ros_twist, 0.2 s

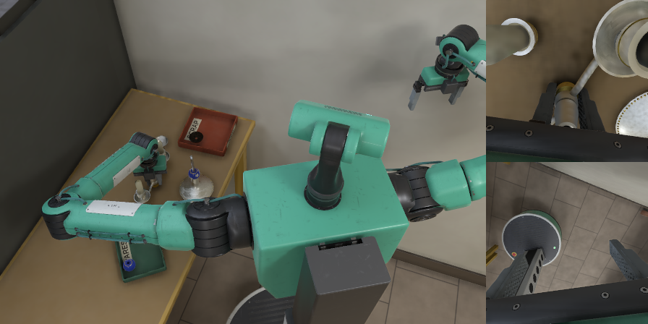R 354 -415 1231, 0 0 -100, 0 -100 0, 110. L 517 417 821, 1 -1 -100, -8 -100 0, 28. Base. Camera -460 257 2207, 58 -9 -81, -17 -98 -1

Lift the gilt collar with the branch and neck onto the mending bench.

right_twist: {linear: {x: 0.000, y: 0.000, z: 0.000}, angular: {x: 0.00, y: 0.00, z: 0.00}}
right_gripper: {position: 0.110}
left_twist: {linear: {x: -0.002, y: 0.000, z: -0.006}, angular: {x: 0.00, y: 0.00, z: 0.00}}
left_gripper: {position: 0.000}
cmd_vel: {linear: {x: 0.000, y: 0.000}, angular: {z: 0.00}}
